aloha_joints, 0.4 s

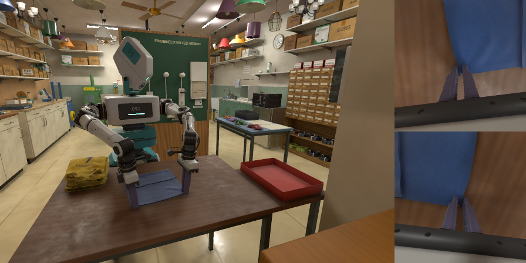R joints 93 8 -121 39 -57 74 -64, 616 -132 816, -5 9 -99, 100 -2 -5, 12. L joints 89 1 -111 28 114 -80 -67, 622 99 816, -5 -8 -100, -100 2 5, 12. Torso joints 314. Base. Camera 1370 -261 1306, -85 48 -24, 49 87 0
[1.548, 0.022, -1.944, 0.494, 1.989, -1.388, -1.166, 0.10, 1.629, 0.142, -2.111, 0.680, -1.000, 1.296, -1.122, 0.10, 0.314, 0.000, 0.000, 0.000]

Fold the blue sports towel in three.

[1.544, 0.018, -1.943, 0.488, 1.989, -1.400, -1.167, 0.05, 1.623, 0.133, -2.112, 0.667, -0.997, 1.312, -1.123, 0.05, 0.314, 0.000, 0.000, 0.000]
